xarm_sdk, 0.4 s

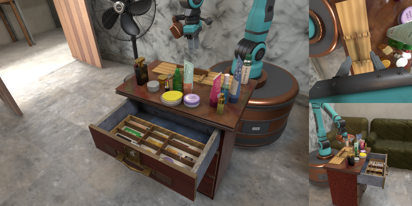R 496 -66 771, -3 8 -100, 94 34 0, 55. Camera 1217 555 1152, -47 -65 -59, -77 63 -8
arm.set_servo_cartesian([495.6, -66.2, 771.4, -180.0, -5.2, 109.9])
arm.set_gripper_position(426)

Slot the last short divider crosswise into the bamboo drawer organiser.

arm.set_servo_cartesian([484.6, -69.1, 758.9, -179.9, -5.2, 107.2])
